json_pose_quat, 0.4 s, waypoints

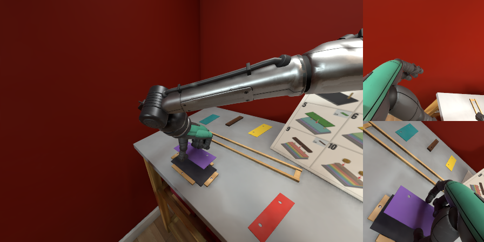R 557 72 50, 1 0 -100, 82 -57 1, 34, tips 15 14 110, 16 80 112, 6 45 63, -10 43 56, -22 42 51. L 340 349 333, 72 -40 -57, -43 -90 9, 96, tips 15 12 123, 21 -106 124, 4 -106 125, -13 -107 122, -28 -104 102. Base. Head 14 6. Camera 263 22 320, 86 23 -46, 22 -97 -9
{"right": {"position": [0.557, 0.072, 0.050], "rotation": [0.003, 0.886, 0.463, 0.005], "gripper": 0.034, "thumb": [0.015, 0.014, 0.110], "index": [0.016, 0.080, 0.112], "middle": [0.006, 0.045, 0.063], "ring": [-0.010, 0.043, 0.056], "little": [-0.022, 0.042, 0.051]}, "left": {"position": [0.340, 0.349, 0.333], "rotation": [0.141, 0.868, -0.173, 0.444], "gripper": 0.096, "thumb": [0.015, 0.012, 0.123], "index": [0.021, -0.106, 0.124], "middle": [0.004, -0.106, 0.125], "ring": [-0.013, -0.107, 0.122], "little": [-0.028, -0.104, 0.102]}, "base": [0.000, 0.000, 0.000], "head": [0.236, 0.105]}

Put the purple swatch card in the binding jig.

{"right": {"position": [0.553, 0.071, 0.038], "rotation": [-0.001, 0.887, 0.462, 0.006], "gripper": 0.019, "thumb": [0.015, 0.020, 0.110], "index": [0.017, 0.073, 0.110], "little": [-0.022, 0.042, 0.050]}, "left": {"position": [0.339, 0.349, 0.334], "rotation": [0.141, 0.868, -0.173, 0.443]}}
